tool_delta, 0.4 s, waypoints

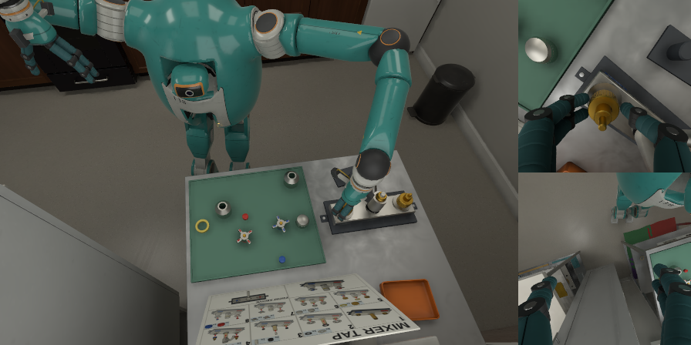R -485 489 572, 0 100 0, 99 0 -13, 126, tips 0 -75 146, 12 74 147, -12 74 147. L 249 802 348, -1 100 -1, 72 1 69, 42, tips 0 30 145, 12 -29 147, -12 -29 147. Base. Camera 877, -1 86 50, 100 1 0

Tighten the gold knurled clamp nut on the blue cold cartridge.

R500500500 L501501500500500477499t500500500i500500500m500501500 B500500500
